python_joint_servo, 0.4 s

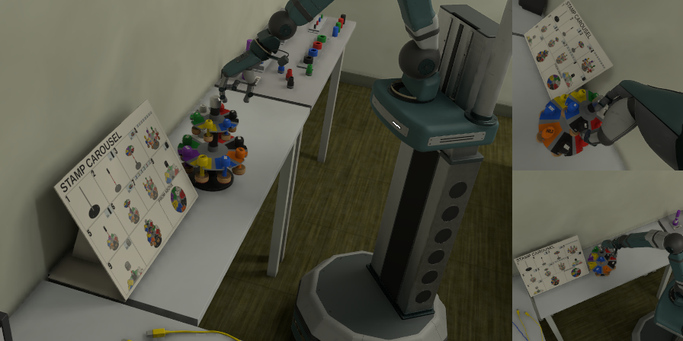R joints 9 16 120 7 0, 575 -63 268, 1 0 -100, 99 -15 1, 29, tips 15 15 124, 15 74 125, 7 43 74. Torso joints 702. Base. Camera 1073 1408 1071, -31 -77 -55, -95 31 9
arm.servo_j([0.151, 0.277, 2.087, 0.126, -0.002])
arm.gripper.move(0.029)
arm.move_thumb(0.015, 0.015, 0.124)
arm.move_index(0.015, 0.074, 0.125)
arm.move_middle(0.007, 0.043, 0.074)
torso.move(0.702)
base.move(0.000, 0.000, 0.000)

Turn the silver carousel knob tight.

arm.servo_j([0.131, 0.343, 1.986, 0.169, -0.002])
arm.gripper.move(0.030)
arm.move_index(0.016, 0.079, 0.126)
base.move(0.000, 0.000, 0.001)
